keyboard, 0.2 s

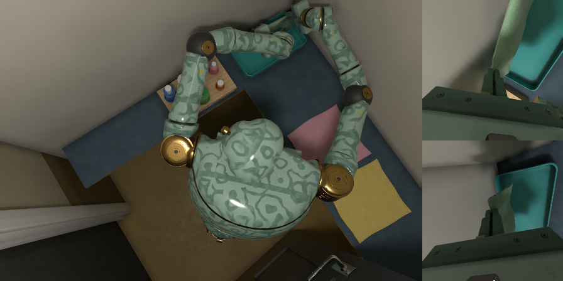R 313 1293 696, -33 81 50, 44 59 -68, 3. L 170 1292 605, -33 79 51, 43 61 -66, 3. Base. Camera 1472, 1 99 16, 100 -1 0

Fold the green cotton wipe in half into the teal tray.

R> a10 f9 w17 i3 j2 x1 L> a10 f9 w16 i2 j2 x3
